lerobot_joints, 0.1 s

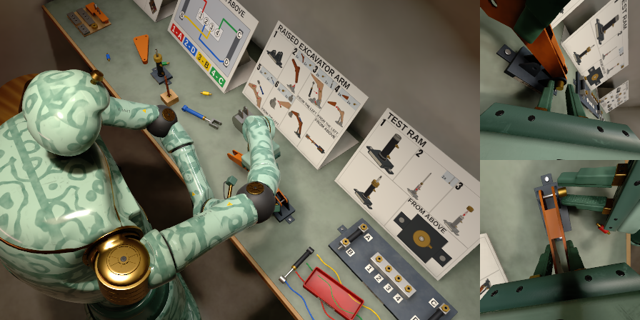R joints 86 1 -106 61 113 -94 -6, 520 -29 78, 1 -16 -99, -99 -11 1, 26. L joints 63 -5 -113 76 11 -85 4, 495 -126 56, 90 -26 -36, 8 -70 71, 24. Torso joints 377. Base. Camera 93 -598 1267, 28 46 -84, 85 -52 0
{"right_j1.pos": 85.7, "right_j2.pos": 1.3, "right_j3.pos": -106.2, "right_j4.pos": 61.0, "right_j5.pos": 112.7, "right_j6.pos": -94.1, "right_j7.pos": -5.8, "right_grip.pos": 24, "left_j1.pos": 62.7, "left_j2.pos": -5.4, "left_j3.pos": -113.4, "left_j4.pos": 76.4, "left_j5.pos": 10.9, "left_j6.pos": -85.5, "left_j7.pos": 3.6, "left_grip.pos": 21, "t1.pos": 377.4, "forward.pos": 0.0, "left.pos": 0.0, "turn_left.pos": 0.0}

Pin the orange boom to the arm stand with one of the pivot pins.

{"right_j1.pos": 85.8, "right_j2.pos": 1.4, "right_j3.pos": -106.2, "right_j4.pos": 61.2, "right_j5.pos": 112.7, "right_j6.pos": -94.1, "right_j7.pos": -5.7, "right_grip.pos": 14, "left_j1.pos": 61.4, "left_j2.pos": -5.2, "left_j3.pos": -113.0, "left_j4.pos": 78.1, "left_j5.pos": 10.8, "left_j6.pos": -87.9, "left_j7.pos": 3.7, "left_grip.pos": 21, "t1.pos": 377.5, "forward.pos": -0.1, "left.pos": 0.0, "turn_left.pos": 0.0}
